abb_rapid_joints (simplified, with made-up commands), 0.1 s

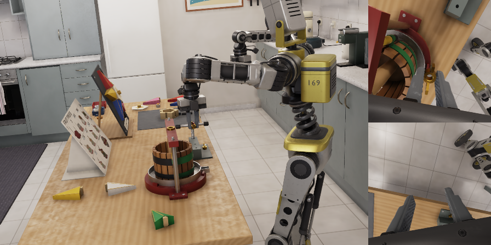R joints 118 72 -107 117 -78 95 -14, 370 -311 292, 0 0 -100, -85 53 0, 52. L joints 111 49 -118 114 -82 74 13, 402 203 207, 1 0 -100, -75 -66 0, 19. Torso joints 471. Base. Camera -412 1814 776, 45 -84 -29, -89 -45 -8
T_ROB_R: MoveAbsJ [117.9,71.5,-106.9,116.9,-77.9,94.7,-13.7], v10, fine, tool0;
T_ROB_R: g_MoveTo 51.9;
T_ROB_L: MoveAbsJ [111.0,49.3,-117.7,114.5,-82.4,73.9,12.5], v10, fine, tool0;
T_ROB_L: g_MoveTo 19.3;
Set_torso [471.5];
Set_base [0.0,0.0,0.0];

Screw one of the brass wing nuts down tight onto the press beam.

T_ROB_R: MoveAbsJ [118.1,71.5,-106.8,116.8,-77.8,94.9,-13.7], v10, fine, tool0;
T_ROB_L: MoveAbsJ [116.9,59.7,-119.5,115.5,-80.6,79.3,3.6], v500, fine, tool0;
T_ROB_L: g_MoveTo 0.2;
Set_torso [469.8];
Set_base [0.1,0.0,0.0];
